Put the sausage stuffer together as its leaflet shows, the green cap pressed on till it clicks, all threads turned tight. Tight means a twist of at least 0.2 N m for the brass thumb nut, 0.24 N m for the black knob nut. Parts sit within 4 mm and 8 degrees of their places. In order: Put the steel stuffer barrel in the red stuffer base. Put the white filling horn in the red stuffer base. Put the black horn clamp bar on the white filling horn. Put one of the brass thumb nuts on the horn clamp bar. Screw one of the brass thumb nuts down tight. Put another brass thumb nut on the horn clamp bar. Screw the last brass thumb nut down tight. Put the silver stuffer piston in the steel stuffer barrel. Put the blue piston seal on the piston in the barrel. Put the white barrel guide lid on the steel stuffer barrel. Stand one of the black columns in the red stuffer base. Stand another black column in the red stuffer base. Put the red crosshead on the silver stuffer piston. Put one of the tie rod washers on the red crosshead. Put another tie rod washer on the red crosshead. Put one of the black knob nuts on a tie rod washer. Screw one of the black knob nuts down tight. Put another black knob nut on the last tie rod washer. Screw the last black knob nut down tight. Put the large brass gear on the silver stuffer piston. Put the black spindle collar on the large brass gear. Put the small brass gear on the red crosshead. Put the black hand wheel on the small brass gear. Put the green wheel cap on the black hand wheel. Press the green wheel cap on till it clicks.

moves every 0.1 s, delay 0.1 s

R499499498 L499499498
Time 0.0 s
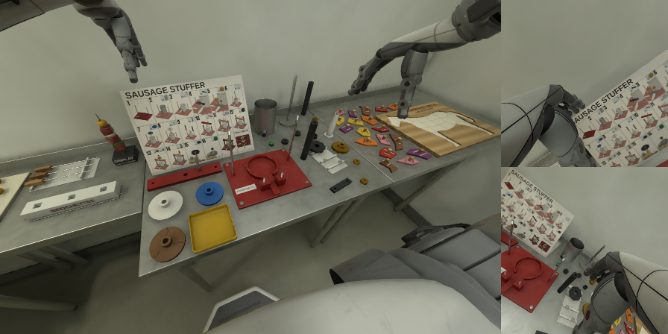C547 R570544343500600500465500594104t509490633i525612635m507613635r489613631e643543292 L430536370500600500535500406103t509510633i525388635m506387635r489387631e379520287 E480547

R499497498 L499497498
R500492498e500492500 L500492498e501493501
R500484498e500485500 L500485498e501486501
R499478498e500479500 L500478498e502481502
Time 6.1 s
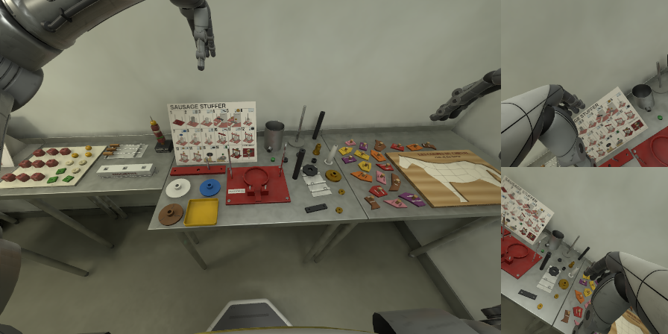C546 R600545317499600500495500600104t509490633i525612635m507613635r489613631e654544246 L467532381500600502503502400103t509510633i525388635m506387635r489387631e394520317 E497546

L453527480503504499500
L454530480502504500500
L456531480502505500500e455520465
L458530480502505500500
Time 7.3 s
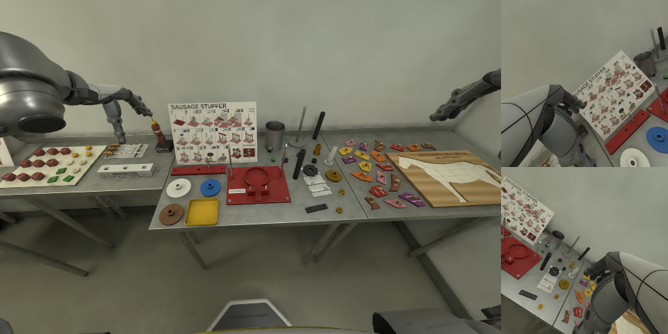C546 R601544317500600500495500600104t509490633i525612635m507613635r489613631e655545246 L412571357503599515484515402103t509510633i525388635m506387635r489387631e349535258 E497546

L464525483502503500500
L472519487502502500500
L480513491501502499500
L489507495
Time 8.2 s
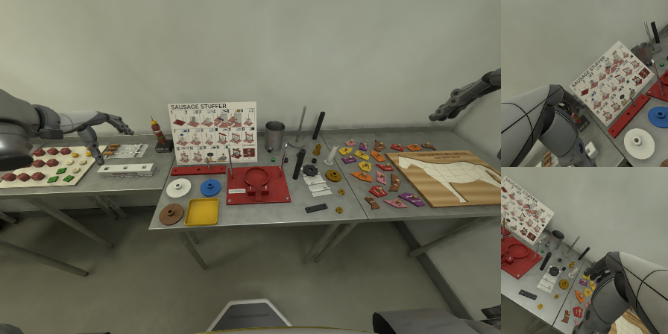C546 R601544317500600500495500600104t509490633i525612635m507613635r489613631e655544247 L399580352504598517480517404103t509510633i525388635m506387635r489387631e348526241 E497546

hold
L500499498
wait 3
R499499499
R496500500500500502500
R491502501499501505500
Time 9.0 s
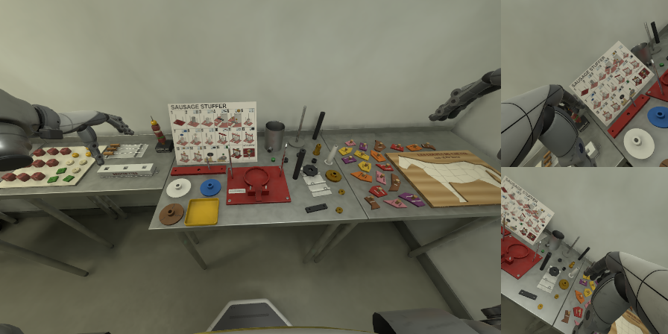C546 R600544317500600500495500600104t509490633i525612635m507613635r489613631e655544247 L399580351504598517480517404103t509510633i525388635m506387635r489387631e348526241 E497546

R484504502498502509500
R477506504497502513500
R471507504495503517500e499499506
R466507504493505520500e499499508
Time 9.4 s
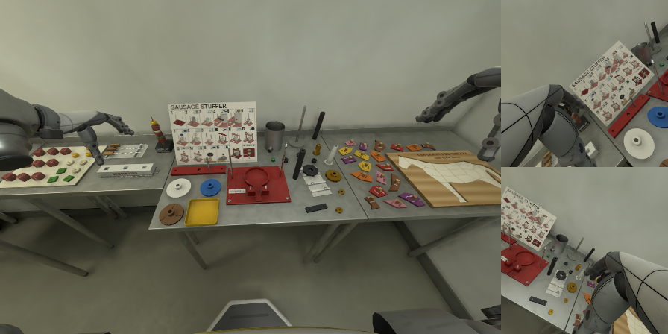C546 R590547319481598495498505600104t509490633i525612635m507613635r489613631e655543248 L399580352504598517480517404103t509510633i525388635m506387635r489387631e348526241 E497546

R461507504490507524500e499499509
R457506504487510528500e499499509
R455504504483513532500e498498509
R454501505479516534500e499497508
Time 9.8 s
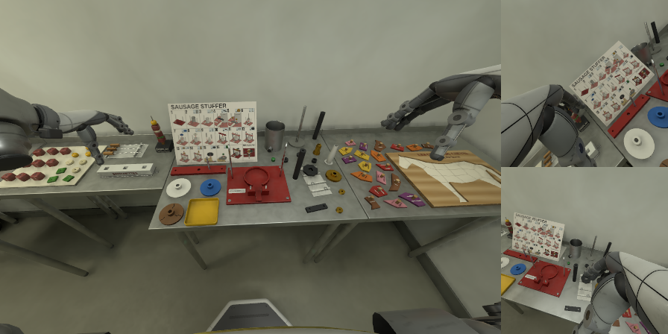C546 R573549321450585484505521598104t509490633i525612635m506613635r489613631e654541252 L399580351504598517480517404103t509510633i525388635m506387635r489387631e348526241 E497546

R456498508475519536500e498496509
R460495512470523538500e499498508
R466494517465527539500e499500508
R473491524460531541500e499500507
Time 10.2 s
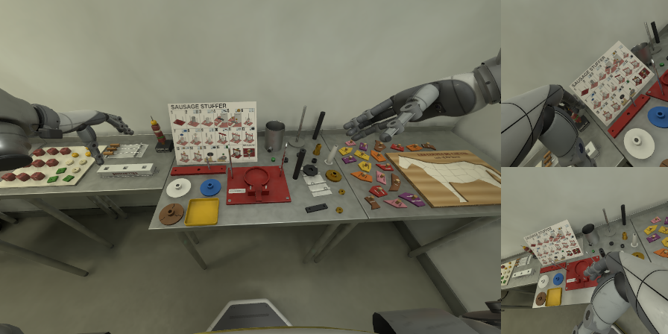C546 R553546325410539480510562578104t509490633i525612635m506613635r489613631e654538255 L399580351504598517480517404103t509510633i525388635m506387635r489387631e348526241 E497546

R481484534455535544500
R491473544452538548500e499502509
R502464553450538553500e499505511
R515460559450537557500e499507512
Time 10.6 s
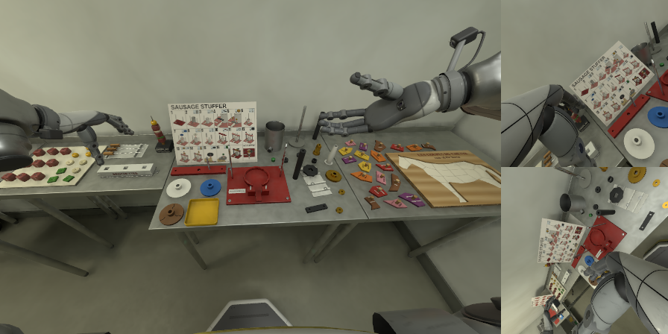C546 R546535343407475526481596522104t509490633i525612635m506613635r489613631e653539259 L399580351504598517480517404103t509510633i525388635m506387635r489387631e348526241 E497546

R527462562448536560500
R535473561447534561500
R538489557447531562500
R535507549448529560500
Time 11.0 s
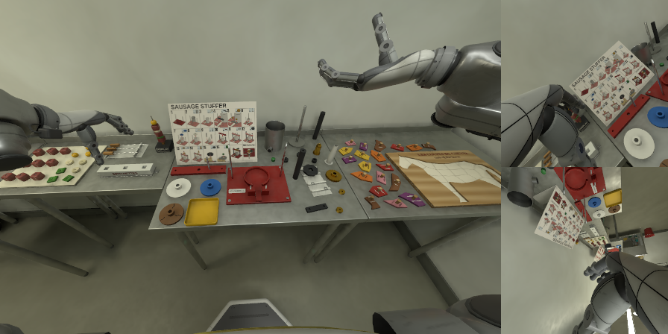C546 R561520372469465589413547488104t509490633i525612635m506613635r489613631e652541266 L399580351504598517480517404103t509510633i525388635m506387635r489387631e348526241 E497546

R529523540448527557500
R521535529450525552500
R512543519453524546500
R505547509455523541500
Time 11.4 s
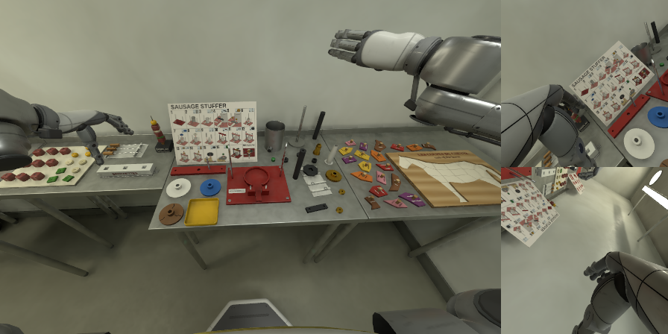C546 R574534389510533594407469520104t509490633i525612635m506613635r489613631e649544275 L399580351504598517480517404103t509510633i525388635m506387635r489387631e348526241 E497546

R499547500458522535500e492503521
R495544492462521529500e492497518
R492539487466520523500e492496517
R491533484470518518500e492500517
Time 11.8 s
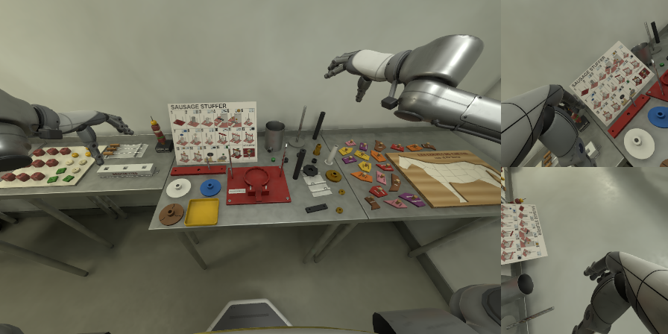C546 R573557387505583555441458569104t509490633i525612635m506613635r489613631e646544282 L399580351504598517480517404103t509510633i525388635m506387635r489387631e348526240 E497546

R492526484475515513500e493500515
R494520486480513509500e494496512
R496515488485510506500e495499510
R497509491490506504500e496499507
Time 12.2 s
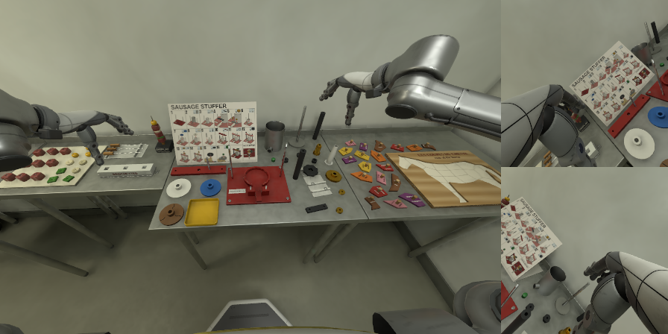C546 R569568380497597523465477591104t509490633i525612635m506613635r489613631e644543286 L399580351504598517480517404103t509510633i525388635m506387635r489387631e348526241 E497546

R498504494495503502500e498499504
R500501497498501501500e498500503
Re498501503
hold
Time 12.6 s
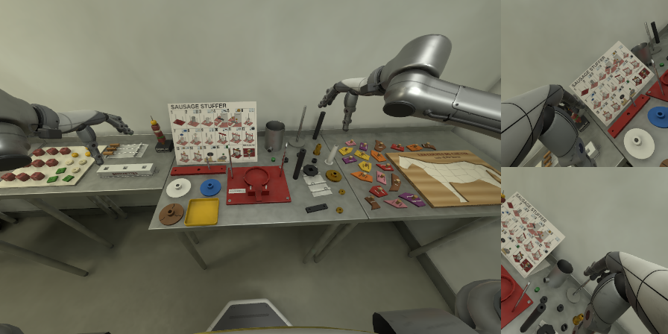C546 R568570378494599516470483594104t509490633i525612635m506613635r489613631e644542287 L399580351504598517480517404103t509510633i525388635m506387635r489387631e348526241 E497546

hold
hold
hold
R501498497
hold
